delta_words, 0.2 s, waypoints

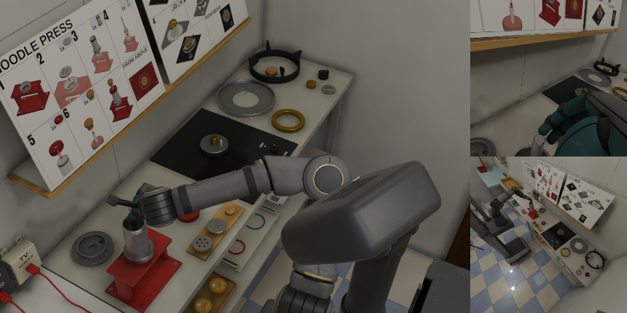R -226 925 808, -52 85 11, 21 0 98, 26, tips 13 20 105, 18 58 105, 4 58 105. Base. Camera 1186, 0 69 73, 100 0 0

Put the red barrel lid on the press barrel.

R right 14 up 20 near 1 ccw 2 tipright 1 open 19t500489500i500512500m500512500
